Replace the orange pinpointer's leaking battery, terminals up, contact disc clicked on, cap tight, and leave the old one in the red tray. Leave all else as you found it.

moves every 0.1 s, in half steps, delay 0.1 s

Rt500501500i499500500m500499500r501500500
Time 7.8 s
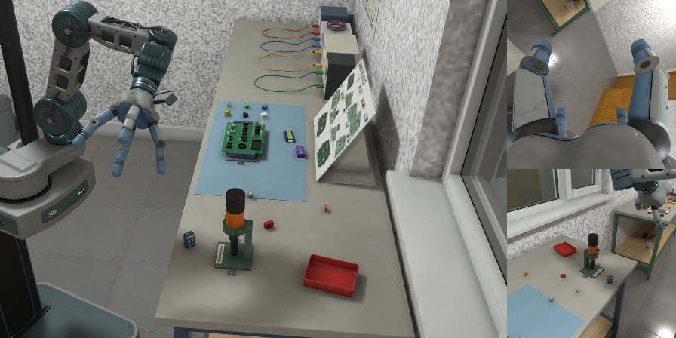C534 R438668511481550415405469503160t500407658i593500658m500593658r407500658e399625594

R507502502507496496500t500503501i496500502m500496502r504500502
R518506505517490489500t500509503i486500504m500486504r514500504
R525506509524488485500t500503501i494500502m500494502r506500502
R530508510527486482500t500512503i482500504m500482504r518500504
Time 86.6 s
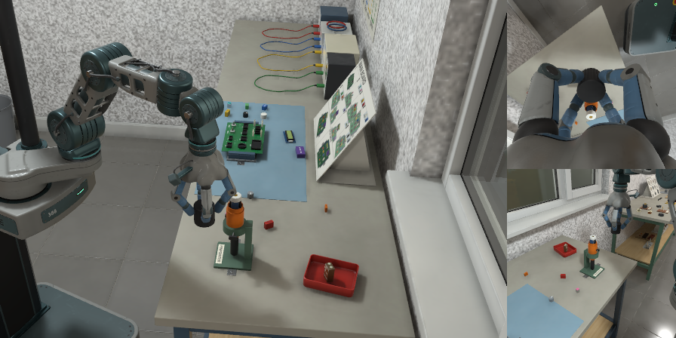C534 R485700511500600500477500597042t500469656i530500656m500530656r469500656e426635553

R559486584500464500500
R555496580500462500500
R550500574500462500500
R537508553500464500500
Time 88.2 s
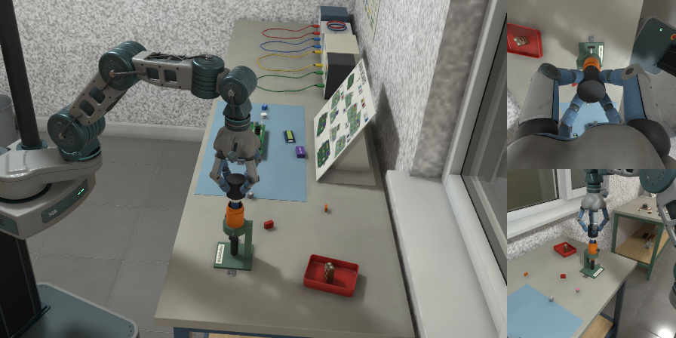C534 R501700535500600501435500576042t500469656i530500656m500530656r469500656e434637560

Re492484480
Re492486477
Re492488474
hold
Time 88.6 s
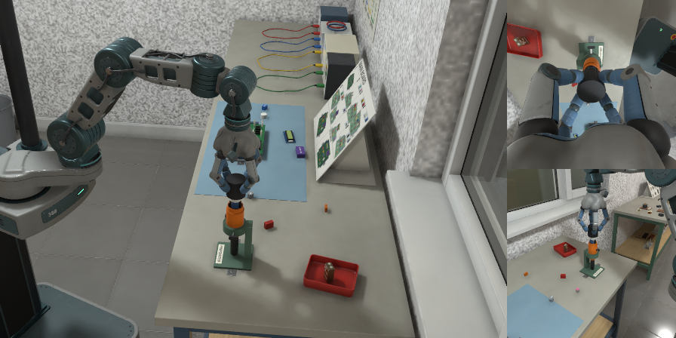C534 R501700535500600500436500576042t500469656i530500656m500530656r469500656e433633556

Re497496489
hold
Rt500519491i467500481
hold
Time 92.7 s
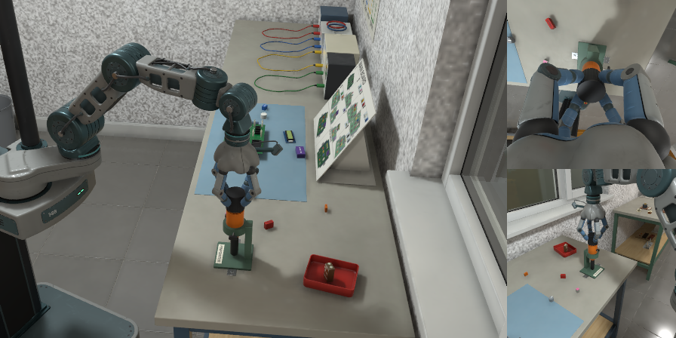C534 R501711535499600499427499432042t500469655i530500656m500530656r469500656e435640563

R500502500500550500500t500499500i501500500m500501500r499500500
R500502500500524500500t500497500i503500500m500503500r497500500
R500502500500508500500t500497500i503500500m500503500r497500500
R500502500t500498500
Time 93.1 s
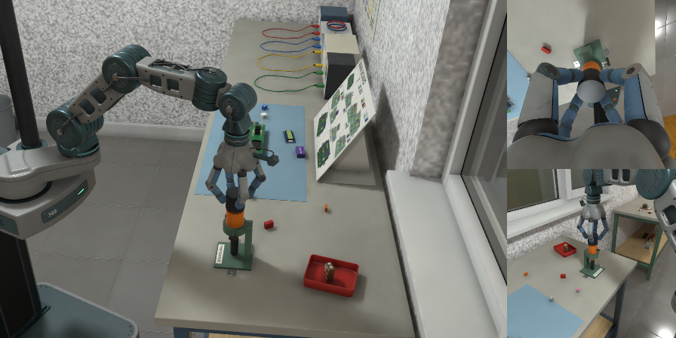C534 R501711535500600500405500469047t500466656i533500656m500532656r467500656e435640563

hold
R500500500500492500500t500498500i503500500m500504500r497500500
R500500500500454500500t500498501i504500501m500504501r497500501
R500498500500412500500t500497501i504500501m500504501r497500501
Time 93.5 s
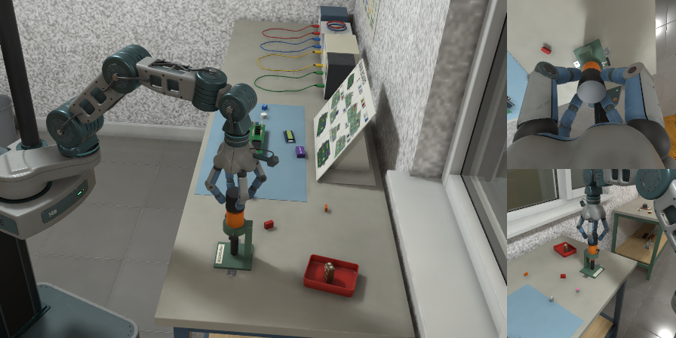C534 R501711535500600500406499467051t500464656i535500657m500534656r465500656e435640563

R500498500500390500500t500498501r498500501
R500498500500386500500
R500500500500386500500m500501500r499500500e499498499
R500500500500388500500r499500500
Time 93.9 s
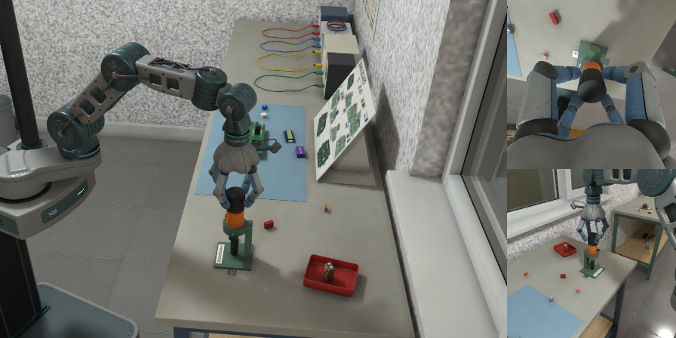C534 R501711535500600499452499412057t500462657i538500657m500538657r462500657e435639562

R500500500500388500500
R499498499500388500500
R499500499500388500500
R500500500500388500500
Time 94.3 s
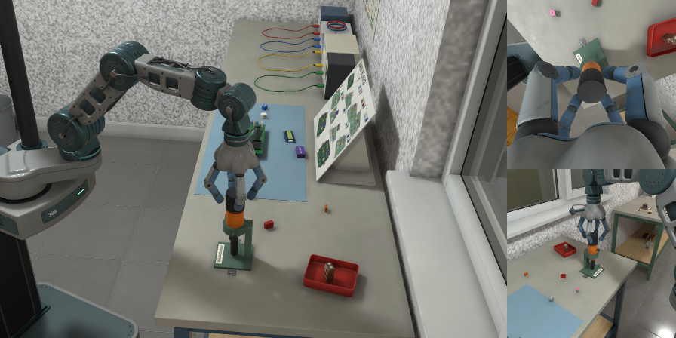C534 R501711535501600499542499409058t500462657i538500657m500538657r461500657e434637561

R501500501501386501500
R500498500501386501500e500498494
R499498499500388500500
R499500501500388500500
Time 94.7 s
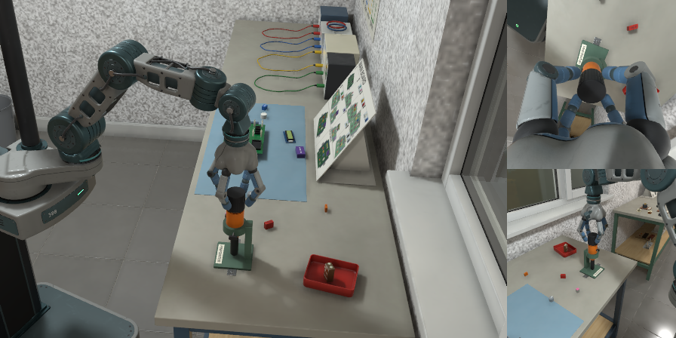C534 R501711535500600500592500461058t500462657i538500657m500538657r461500657e434636560

R500500500500388500500
R501500499500388500500
R500500500500388500500
R500500500499388499500
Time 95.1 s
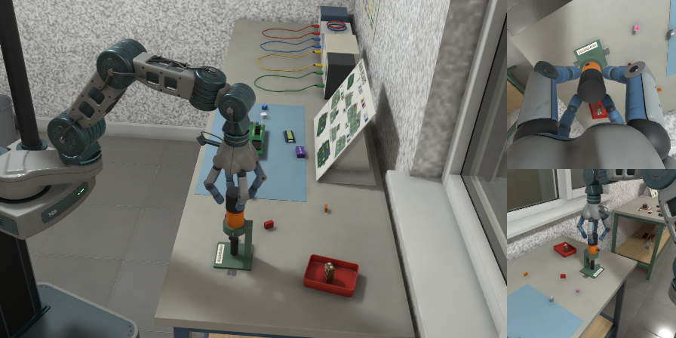C534 R501711535500600501586500551058t500462657i538500657m500538657r461500657e433635557

R500498500499388499500e499498499
R500498500500388500500
R501500501500386500500
R499500499500392500500t500505500i495500500m500495500r506500500
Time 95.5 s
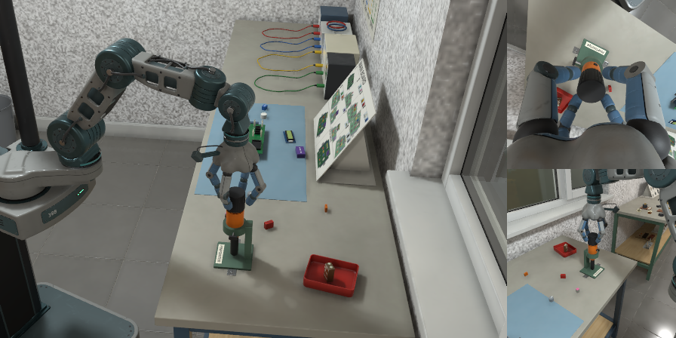C534 R501710535500600501531499595058t500462657i538500657m500538657r461500657e433634557

R499498499500418500500t500510500m500490500r510500500
R499498501500448500500t500504500i495500500m500494500r505500500
R500500500500476500500t500501500i495500500m500496500r505500500
Rt500499500i495500500m500501500r499500500
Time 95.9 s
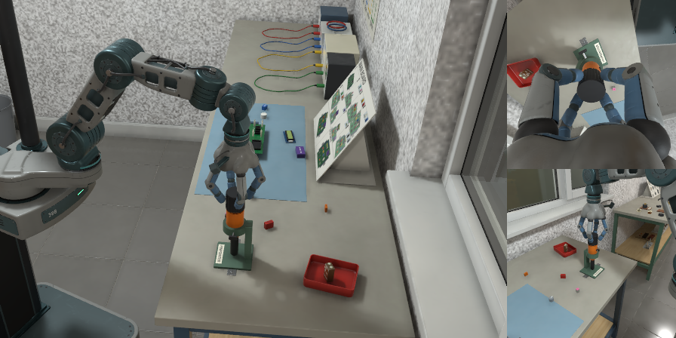C534 R501710535500600501470499595046t500468658i534500657m500532657r467500658e433633554

Rt500505499i494500498m500493498r507500498
Rt500515494i481500491m500479491r522500490
R500500500500508500500t500523490i468500483m500467483r535500482
R500500500500546500500t500524488i466500480m500464480r537500479
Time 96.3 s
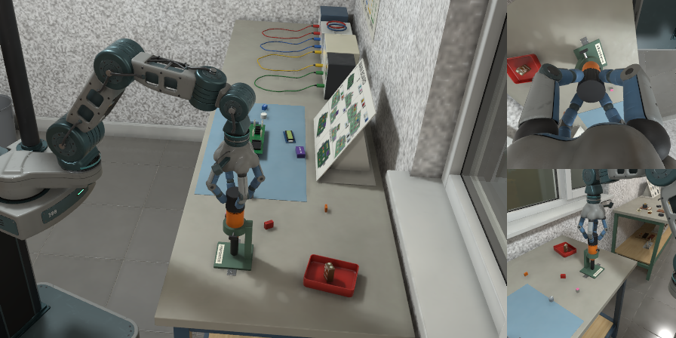C534 R501711535500600501468499595042t500469657i530500657m500530657r469500657e433633554

R500500500500588500500i466500481r536500480
R500498500500610500500
R500498500499612501500t500523489e504506518
R500498500499612501500
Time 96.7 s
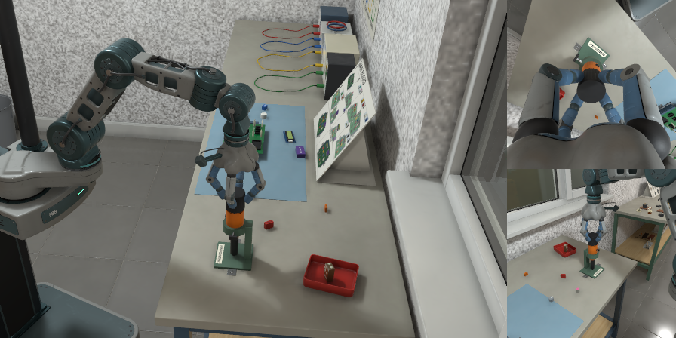C534 R501711535500600501530499595041t500470656i530500657m500530657r469500657e433634555

R500498500500614500500
R500498500500614500500
R500498500500612500500
R500500500500612500500
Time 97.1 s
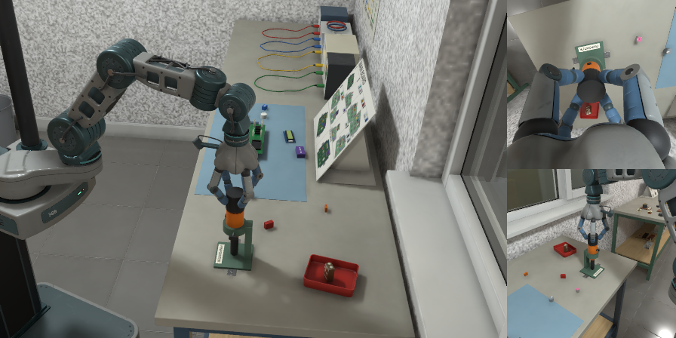C534 R501711535500600500591500542041t500470656i530500657m500530657r469500657e433635558

R499500501500614500500
R499498501500614500500
R497498500501612501500e504510510
R497498500501612501500
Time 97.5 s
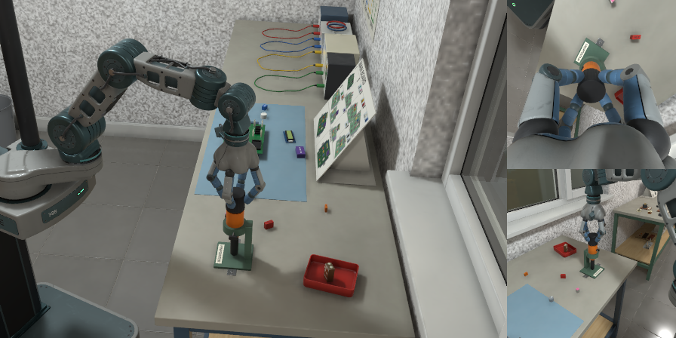C534 R501711535500600500587499451041t500470656i530500657m500530657r469500657e434636560

R497498500500612500500
R497498500500612500500
R499498501500614500500
R499500501500614500500
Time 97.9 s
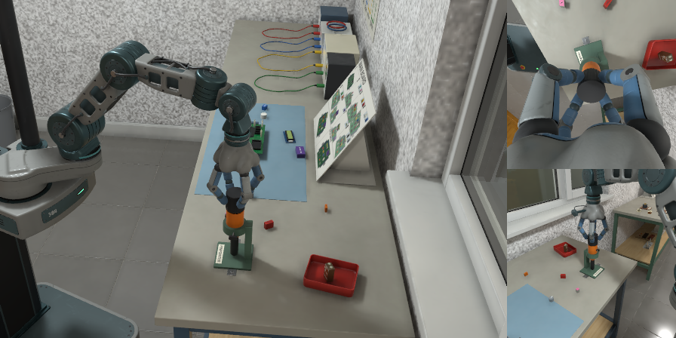C534 R501711535500600499533499405041t500470656i530500657m500530657r469500657e434637562

R499498501501612499500
R499498501501612499500
R499498501500612500500e503510506
R499498501500612500500
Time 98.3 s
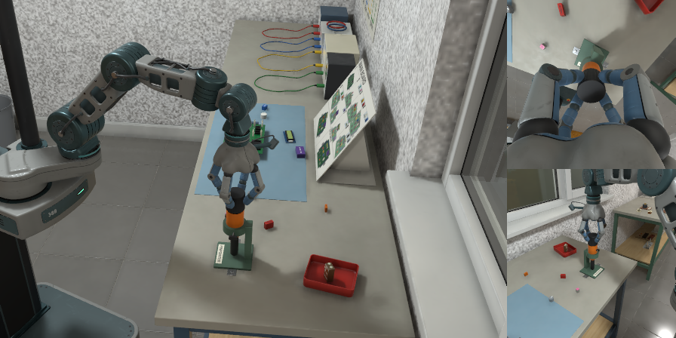C534 R501711535500600499443499418041t500470656i530500657m500530657r469500657e435639563

R499498501500608500500t500517492i474500487m500473486r528500486
R499498501501582499500t500506498i491500497m500490497r510500497
R499498501501552499500t500499500i501500500m500501500r499500500
R499498501500524500500t500497500i503500500m500503500r497500500
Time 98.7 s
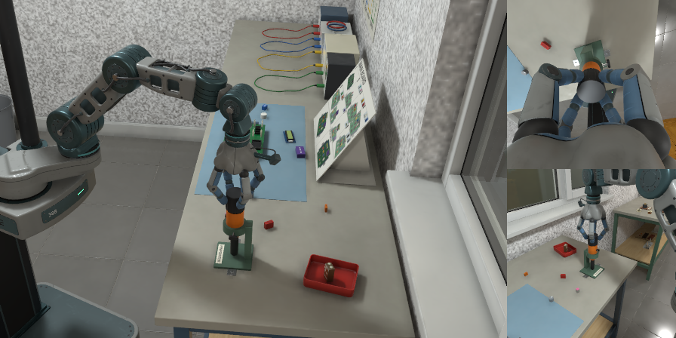C534 R501711535500600500407500462043t500469657i531500657m500531657r469500657e435640563

R499500501500508500500t500496500i504500500m500505500r495500500
Rt500494500i506500500m500507500r493500500
Ri506500500r495500500
Ri504500500
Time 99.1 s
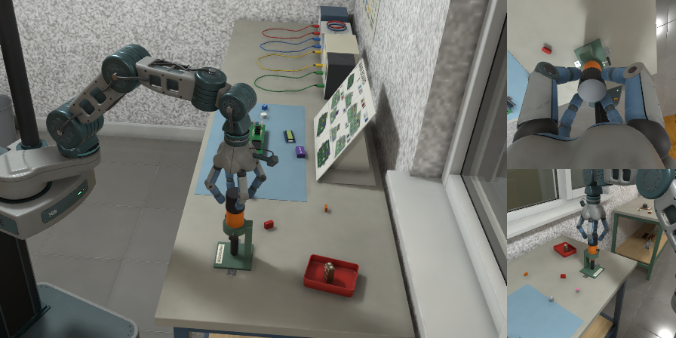C534 R501711535500600500405500469057t500462657i538500657m500538657r462500657e435640563

R501500499t500499501
R501500499500474500500
R500500500500430500500
R500500500500400500500
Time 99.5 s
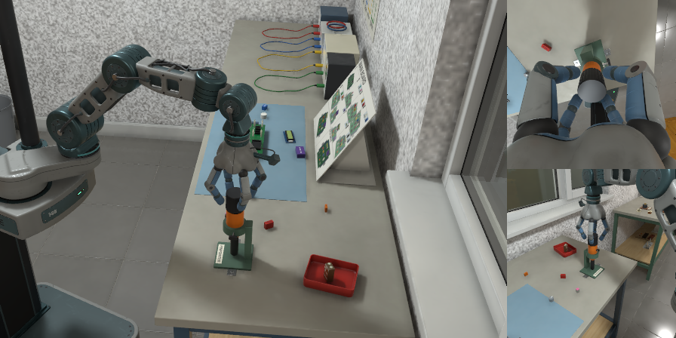C534 R501711535500600500410500456059t500461658i539500657m500539657r461500657e435640563

R500498500500388500500e499498501
R499500499500386500500
R500500500500388500500
R501500499500388500500
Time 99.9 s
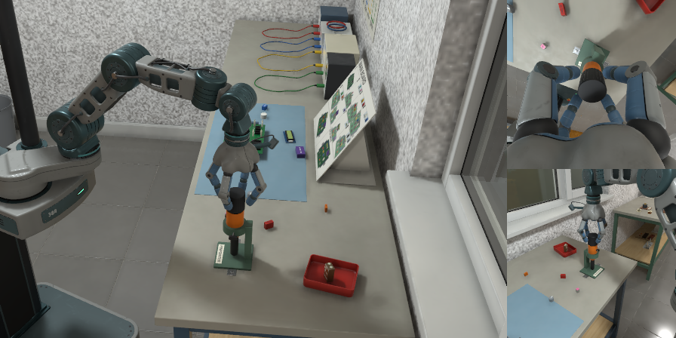C534 R501711535500600500471500404059t500461658i539500657m500539657r461500657e435639563

R500500500500388500500
R499500501500388500500
R500500500500386500500
R501500499500386500500e499498496
